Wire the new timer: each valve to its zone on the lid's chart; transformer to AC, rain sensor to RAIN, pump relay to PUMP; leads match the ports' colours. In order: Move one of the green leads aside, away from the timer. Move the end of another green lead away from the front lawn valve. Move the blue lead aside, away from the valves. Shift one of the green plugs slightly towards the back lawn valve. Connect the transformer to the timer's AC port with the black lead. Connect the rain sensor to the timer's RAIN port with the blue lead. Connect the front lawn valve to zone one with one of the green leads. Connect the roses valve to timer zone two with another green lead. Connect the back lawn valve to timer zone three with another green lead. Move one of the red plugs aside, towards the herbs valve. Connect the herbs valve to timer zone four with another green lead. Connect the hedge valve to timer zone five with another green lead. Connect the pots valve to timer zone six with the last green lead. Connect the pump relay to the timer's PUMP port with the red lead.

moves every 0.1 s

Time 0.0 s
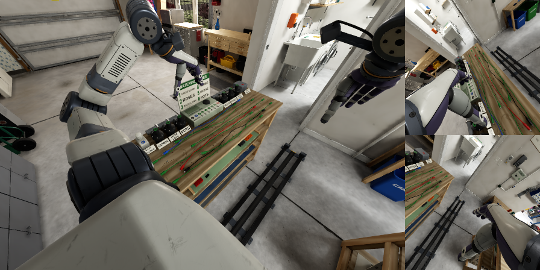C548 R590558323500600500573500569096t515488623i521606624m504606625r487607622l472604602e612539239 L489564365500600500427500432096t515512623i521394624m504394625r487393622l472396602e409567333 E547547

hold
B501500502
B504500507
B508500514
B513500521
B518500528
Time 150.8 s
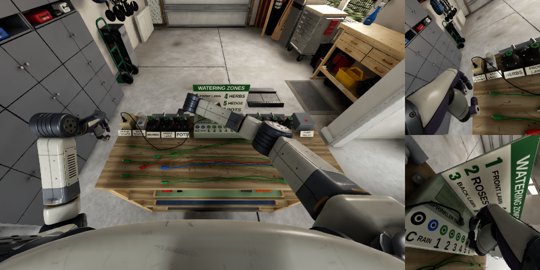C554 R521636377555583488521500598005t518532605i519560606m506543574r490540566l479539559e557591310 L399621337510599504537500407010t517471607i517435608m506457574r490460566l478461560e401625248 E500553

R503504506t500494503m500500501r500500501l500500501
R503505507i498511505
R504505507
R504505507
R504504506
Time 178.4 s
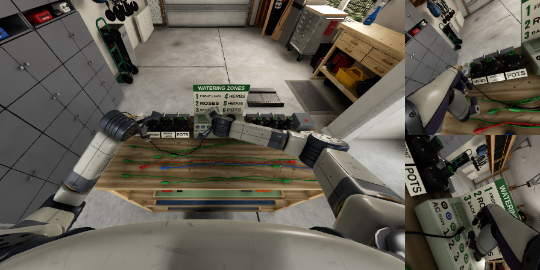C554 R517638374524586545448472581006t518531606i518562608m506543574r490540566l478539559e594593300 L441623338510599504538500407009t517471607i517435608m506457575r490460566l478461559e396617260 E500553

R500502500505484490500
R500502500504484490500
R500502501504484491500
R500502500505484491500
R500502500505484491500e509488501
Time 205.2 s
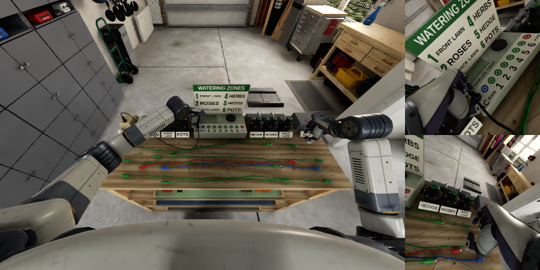C554 R613621335490599504538500593010t517529607i518565608m506544574r490540566l479539559e616614239 L495643373510599496462500407011t518471607i518434608m507457574r490459563l479461559e418602298 E500553

L501498500t500502500i499500500r500500502l500500501
L501496500t500499499r500500502
Lt500498499i500501500r500500502
hold
L500500500r500501501
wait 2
L500500500
L501499500t500496500i501505500
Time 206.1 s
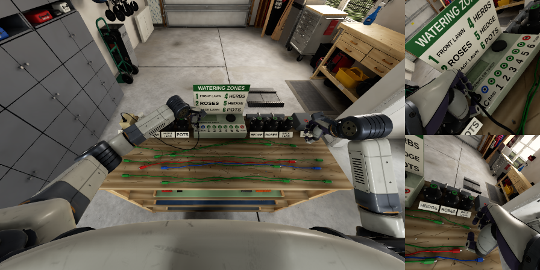C554 R613621335490599504538500593010t517529607i518565608m506544574r490540566l479539559e616614239 L495642373510599496462500407010t518471606i517435608m507457574r490460566l479461560e418602298 E500553

L501499500500499501500
Lt500496500i501505500
L500500500500500500500i500505500
Lt500498500
Lt500498500
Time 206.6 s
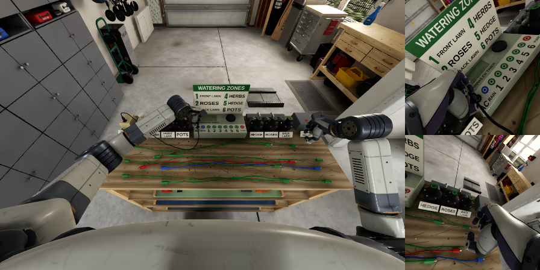C554 R613621335490599504538501593010t517529607i518565608m506544574r490540566l479539559e616614239 L495642373510599496463500407001t518466606i518443608m507457574r490460566l479461560e418602298 E500553

Lt500497500
Lt500500499i500502499
Lt500495497i501506497m500500498r500500498l500500499
Lt501491494i502510493m500500497r500500497l501500497
Lt501492496i502509495m500500497
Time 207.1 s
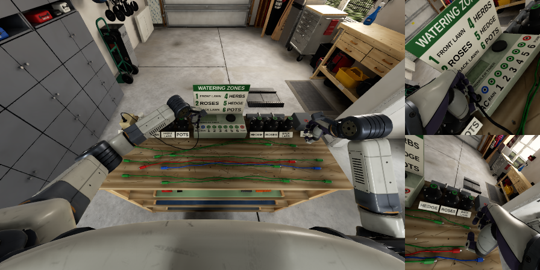C554 R613621335490599504538501593010t517529607i518565608m506544574r490540566l479539559e616614239 L495642373510599496463500407000t518463605i519445607m507457572r490460564l479461558e418602298 E500553

L499501500i502508496m500500497r500500497l501499497
L498502500t501494497m500500497r500500497
L498504500t500495498i500507497m500500497l500500498
L499508500t499496498i499505498m500500497r500500497l500500498
L499512500t500497499m500500497l500500498
